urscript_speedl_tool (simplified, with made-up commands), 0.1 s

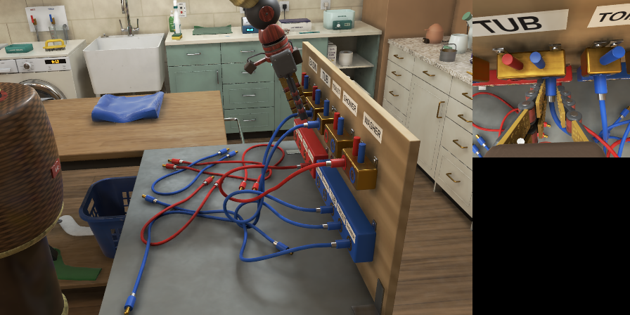R 158 400 1094, 36 93 7, 7 5 -100, 16. Base. Camera 664, -2 44 90, 100 4 0

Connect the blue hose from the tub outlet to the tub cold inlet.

speedl(in_tool([0.013, -0.005, 0.004, -0.61, 0.01, -0.23]), a=5)
rq_move(254)
set_base([0.000, 0.000, 0.00])
